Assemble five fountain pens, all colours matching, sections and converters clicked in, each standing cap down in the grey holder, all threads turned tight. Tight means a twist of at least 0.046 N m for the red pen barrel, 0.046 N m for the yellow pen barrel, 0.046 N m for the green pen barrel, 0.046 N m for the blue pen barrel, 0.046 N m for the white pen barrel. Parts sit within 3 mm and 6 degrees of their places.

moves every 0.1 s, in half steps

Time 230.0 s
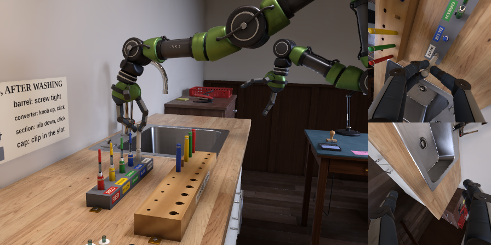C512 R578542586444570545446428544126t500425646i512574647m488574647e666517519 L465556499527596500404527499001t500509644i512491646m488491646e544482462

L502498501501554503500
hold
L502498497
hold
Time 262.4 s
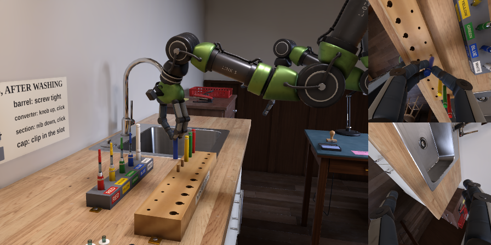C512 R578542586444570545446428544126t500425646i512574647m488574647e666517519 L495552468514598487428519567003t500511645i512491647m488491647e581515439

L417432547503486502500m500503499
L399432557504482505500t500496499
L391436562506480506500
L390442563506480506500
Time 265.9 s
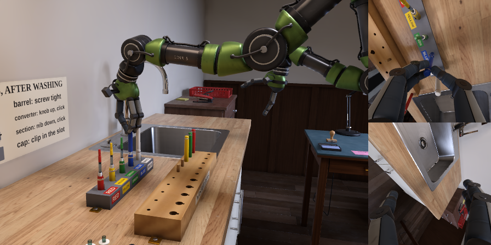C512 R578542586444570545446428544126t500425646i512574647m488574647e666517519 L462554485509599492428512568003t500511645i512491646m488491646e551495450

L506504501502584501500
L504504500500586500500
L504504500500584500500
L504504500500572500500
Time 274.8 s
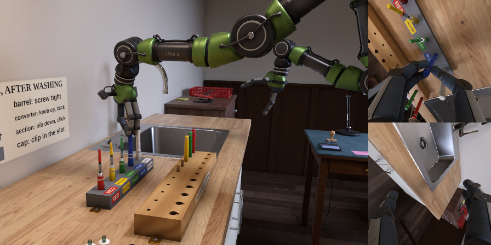C512 R578542586444570545446428544126t500425646i512574647m488574647e666517519 L462556485513597480446524581003t500511644i512490646m488492646e545488453

L510498499521642508500t500489495
L508498498521646504500t500490496m500507497
L507498497516648501500
L506498499507648500500
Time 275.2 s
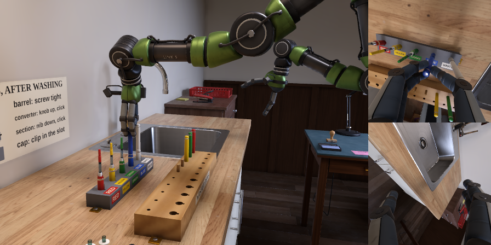C512 R578542585444570545446428544126t500425646i512574647m488574647e666517519 L463556485497599486522514596001t500509644i512490646m488493645e543487451

L507498500496648502500
L510500499490648508500
L511500497486648515500
L511500493489648517500
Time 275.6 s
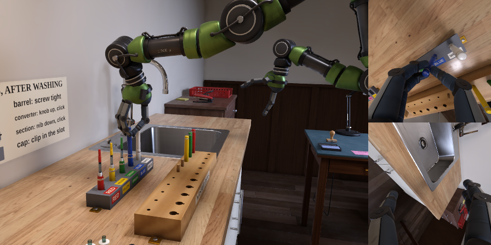C512 R578542586444570545446428544126t500425646i512574647m488574647e666517519 L463557485481598490585521548001t500509644i512490646m488493645e538479454

L510498492493646515500
L506498490497646508500
L504498490500646504500
L501498491499648502500
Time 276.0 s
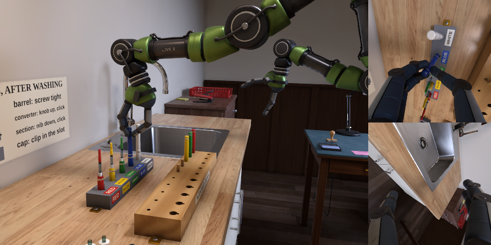C512 R578542586444570545446428544126t500425646i512574647m488574647e666517519 L463557484474596509592527470001t500509644i512490646m488493645e541482455

L500498493500648500500
L499498494498648499500
L496498495498648499500
L495498497499648502500
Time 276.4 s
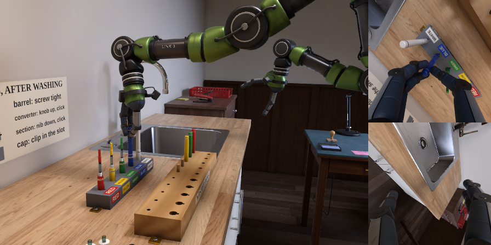C512 R578542586444570545446428544126t500425646i512574647m488574647e666517519 L462557483489596525539527412001t500509644i512490646m488493645e542483455

L495498497499648502500
L497498498499648502500
L497498501499648502500
L496498502500648500500
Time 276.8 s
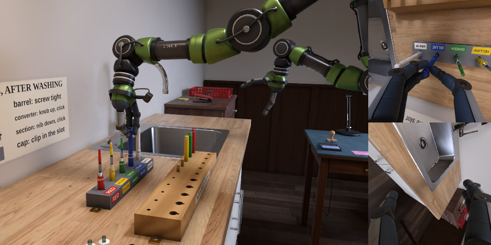C512 R578542586444570545446428544126t500425646i512574647m488574647e666517519 L462557483511596525461527412001t500509644i512490646m488493645e543484455

L496498502499648502500
L498498503499646502500
L500498504499646502500
L499498506499636502500
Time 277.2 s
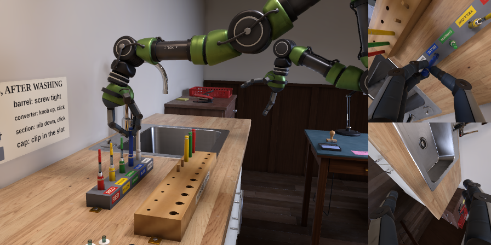C512 R578542586444570545446428544126t500425646i512574647m488574647e666517519 L461557484526596508409527469001t500509644i512490646m488493645e543485455

L500498504501620503500
L501498503501588503500
L502498501502552501500
hold
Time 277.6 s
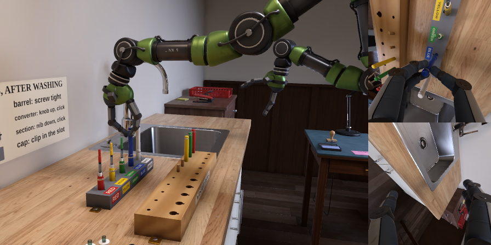C512 R578542586444570545446428544126t500425646i512574647m488574647e666517519 L461557485526596496405527514001t500509644i512490646m488493645e544486455

hold
hold
L504498498500500500500
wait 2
L503498499
hold
Lt500493497i500507497m500505498
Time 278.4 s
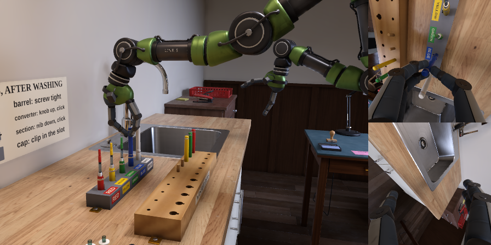C512 R578542586444570545446428544126t500425646i512574647m488574647e666517519 L461557484526596496405527516001t500509644i512490646m488493645e544486455

L503496499500498500500t500500499i500501499m500498500
L504496498500496500500t500508501i500494500m500490501
L502496497500492500500t500511501i500492500m500488501
L502496497500474500500t500511501i500492500m500488501
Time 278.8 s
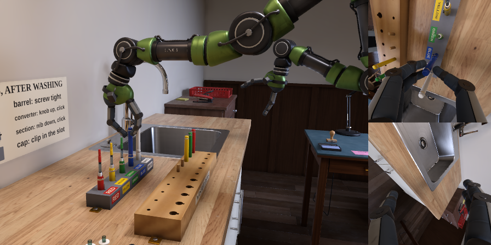C512 R578542586444570545446428544126t500425646i512574647m488574647e666517519 L461557484527596496405527513015t500517645i512484646m488485646e544486454

L503496495500448500500t500506501m500493501
L504498493500414500500i500498500m500497500
L505498492500384500500
L505498492500362500500t500499500
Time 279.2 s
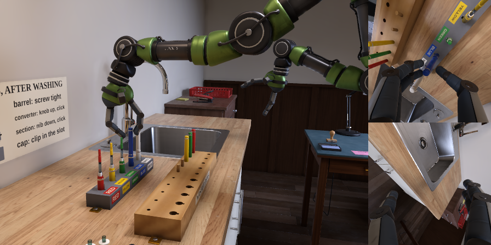C512 R578542586444570545446428544126t500425646i512574647m488574647e666517519 L462556484526596509410527467024t500521646i512480646m488480646e544486455

L505498492500350500500m500501500
L507498493499344502500
L509498494497342501500
L509496496497342501500
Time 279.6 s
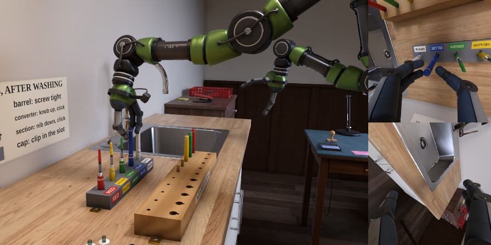C512 R578542586444570545446428544126t500425646i512574647m488574647e666517519 L462557483509596526467527410022t500520645i512481646m488481646e543485455

L509496496498344499500
L510498499500344500500
L510498499500344500500
L511498502500344500500
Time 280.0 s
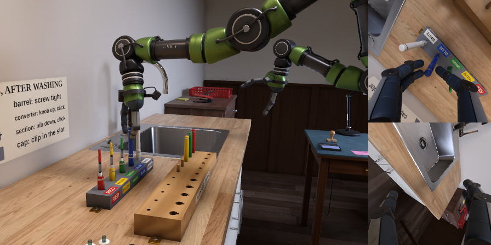C512 R578542586444570545446428544126t500425646i512574647m488574647e666517519 L463556484486596524549527417022t500520645i512481646m488481646e542484455

L511498502501344498500
L510498504501344498500
L507498504499344497500
L504498505500344493500
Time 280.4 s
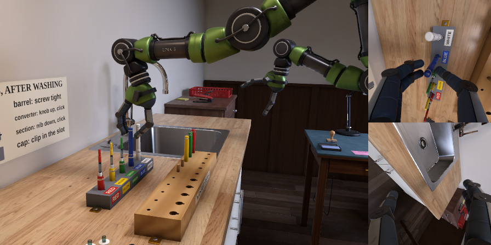C512 R578542586444570545446428544126t500425646i512574647m488574647e666517519 L463556484473596504595527485022t500520645i512481646m488481646e542483455

L501496506501344487500
L500496504506342483500
L498496503513342480500
L497498501515342483500
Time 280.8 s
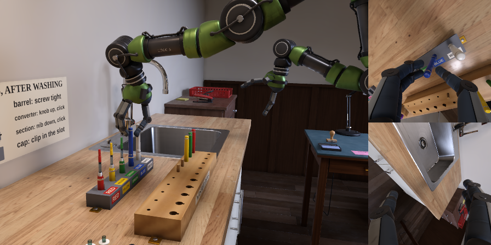C512 R578542586444570545446428544126t500425646i512574647m488574647e666517519 L463556485486598488573518565022t500520645i512481646m488481646e538478454

L498498499512344491500
L500498500505344496500
L499498502494344501500
L496498502487344499500
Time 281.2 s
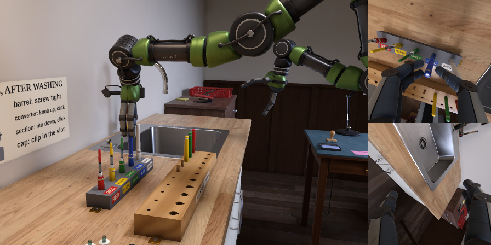C512 R578542585444570545446428544126t500425646i512574647m488574647e666517519 L462556485501599484496517599022t500520645i512481646m488481646e543487451

L496498502482344496500
L494498501483354494500
L494498501487374494500
L496498500495406497500
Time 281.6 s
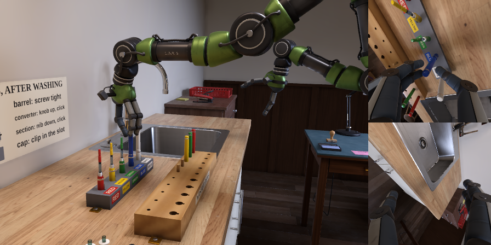C512 R578542586444570545446428544126t500425646i512574647m488574647e666517519 L461556485520596482429526565022t500520645i512481646m488481646e544487454

L500498500498446499500
hold
hold
hold
